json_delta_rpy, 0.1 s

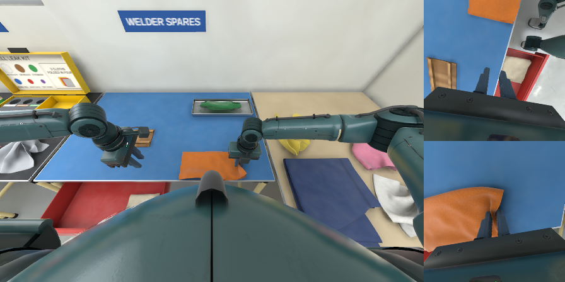R 400 -113 814, 1 5 -100, -4 -100 -5, 12. L 353 252 915, 9 -9 -99, -100 0 -9, 22. Base. Head 0 52. Camera 104 0 1337, 62 0 -78, 0 -100 0

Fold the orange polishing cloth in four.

{"right": {"position": {"x": 1.0, "y": 1.5, "z": 0.1}, "rotation": {"roll": 0.1, "pitch": -0.2, "yaw": 0.1}, "grip": 0.05}}
